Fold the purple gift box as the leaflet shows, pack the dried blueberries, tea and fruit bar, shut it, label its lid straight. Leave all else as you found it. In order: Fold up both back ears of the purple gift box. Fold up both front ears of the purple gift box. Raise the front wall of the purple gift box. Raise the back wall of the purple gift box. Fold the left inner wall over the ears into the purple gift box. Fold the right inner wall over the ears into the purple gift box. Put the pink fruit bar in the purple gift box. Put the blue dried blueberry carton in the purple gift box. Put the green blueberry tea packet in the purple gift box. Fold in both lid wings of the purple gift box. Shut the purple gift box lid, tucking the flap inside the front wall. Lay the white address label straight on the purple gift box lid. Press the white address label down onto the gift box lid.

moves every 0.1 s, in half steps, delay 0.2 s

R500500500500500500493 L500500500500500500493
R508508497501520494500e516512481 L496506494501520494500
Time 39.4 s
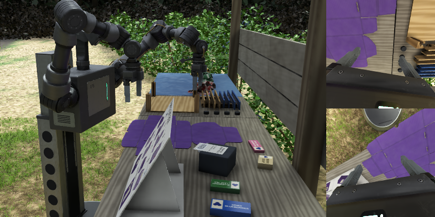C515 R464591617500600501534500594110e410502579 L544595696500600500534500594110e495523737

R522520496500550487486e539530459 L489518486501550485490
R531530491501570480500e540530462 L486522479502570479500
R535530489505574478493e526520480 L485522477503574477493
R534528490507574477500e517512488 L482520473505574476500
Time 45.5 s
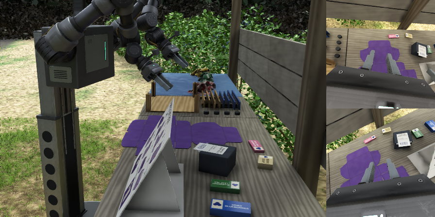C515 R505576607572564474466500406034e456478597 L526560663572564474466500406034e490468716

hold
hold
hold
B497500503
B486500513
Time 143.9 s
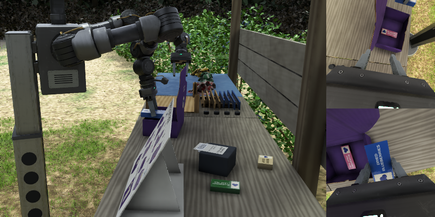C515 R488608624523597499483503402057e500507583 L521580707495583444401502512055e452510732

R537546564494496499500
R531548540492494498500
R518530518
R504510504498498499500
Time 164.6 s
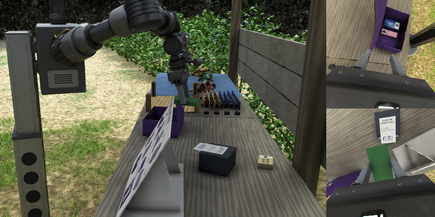C515 R517581572522598499468506406054e481498517 L521580707495583444401502512055e452510732

R433494592501494503500e525464584
R436498591500494500500
R438504592500494500500
R438508592499494502500
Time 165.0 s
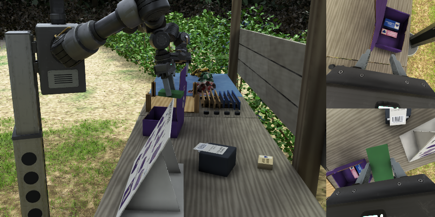C515 R503578591522598499471506404054e486490533 L521580707495583444401502512055e452510732

R441514594499496502500
R446520594497496501500e511490629
R452526595498496499500e503496631
R460532596498496499500e500508628
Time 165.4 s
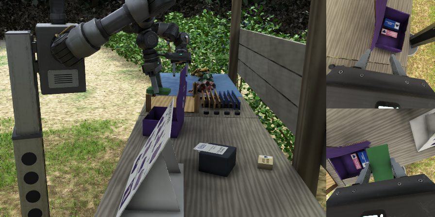C515 R491580611522598499475504403054e491485557 L521580707495583444401502512055e452510732

R469536596498496499500e499522623
R481540596498496499500e494532614
R493546597e491540606
R505548597498498499500
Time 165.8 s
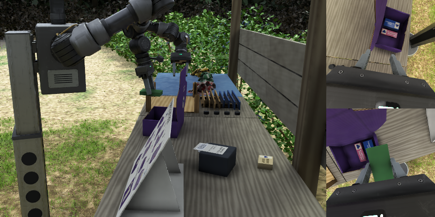C515 R483587632522597497478502403054e491487585 L521580707495583444401502512055e452510732

R517548591499498497500
R526550590499498497500
R540550585499498497500
R548550583499498497500
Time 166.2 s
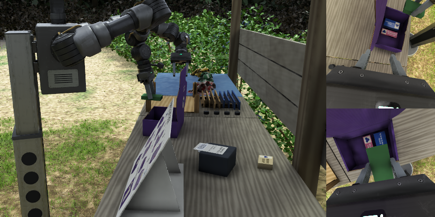C515 R484597650523597496479501402054e489496607 L521580707495583444401502512055e452510732

R552546575500498496500
R552542569
R551538559
R547532549
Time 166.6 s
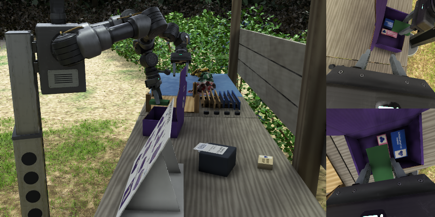C515 R495609670524597495480500402054e486508621 L521580707495583444401502512055e452510732

R531516527501498498500
R514504507
hold
R502498496
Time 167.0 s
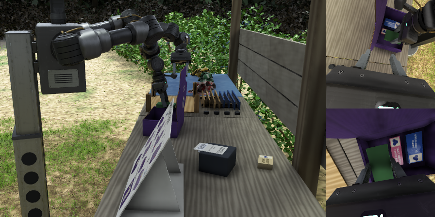C515 R502614678525597495481500402054e482516629 L521580708495583444401502512055e452510732

R503504499
R509538500e505540503
R513576500e506572505
R515588496e505584503
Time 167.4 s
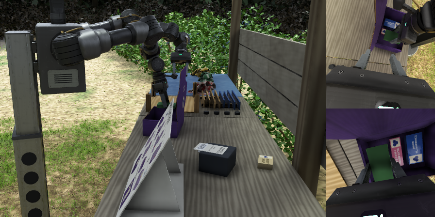C515 R503615678525597495481500402054e482517629 L521580707495583444401502512055e452510732

R514580498e504582500
R507564499e502572496
R503544499501500498510e499552497
R498526499501500498508
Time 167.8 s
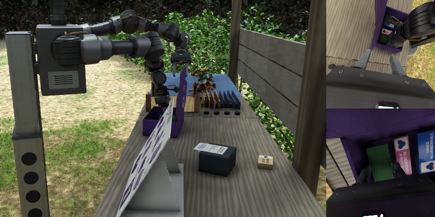C515 R506633678525597495481500402054e483534629 L521580707495583444401502512055e452510732

hold
hold
hold
hold
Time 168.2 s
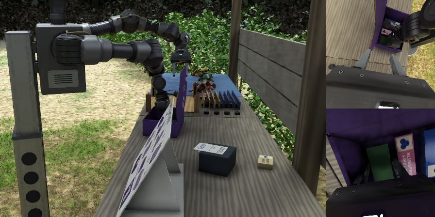C515 R506638678525597495481500402062e483541629 L521580707495583444401502512055e452510732

R498466499 L464516536
R498434499 L436532564
R492412503 L446524553
R482406504
R477404497499492497500e500414491
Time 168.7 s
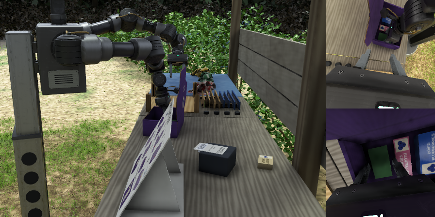C515 R506633677526597495481501402062e484535628 L517583712495583445401502512055e447508739

R471412490500478496496e498406486
R455418486501460489500
R440424485502448483500
R437428486501444480500
